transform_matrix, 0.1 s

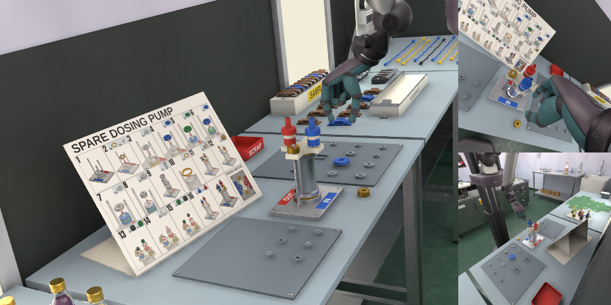R 396 -19 1012, 1 4 -100, 99 -13 0, 21, tips 15 22 125, 16 72 126, 6 44 74, -10 41 66, -21 39 60. Base. Camera -12 1119 1369, 50 -80 -32, -86 -49 -13
matrix: 0.133 0.991 0.010 0.396 0.990 -0.133 0.038 -0.019 0.039 0.005 -0.999 1.012; gripper: 0.021; thumb: 0.015 0.022 0.125; index: 0.016 0.072 0.126; middle: 0.006 0.044 0.074; ring: -0.010 0.041 0.066; little: -0.021 0.039 0.060
base: 0.000 0.000 0.000

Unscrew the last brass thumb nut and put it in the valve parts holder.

matrix: 0.326 0.945 -0.034 0.413 0.939 -0.328 -0.103 0.017 -0.109 0.002 -0.994 1.033
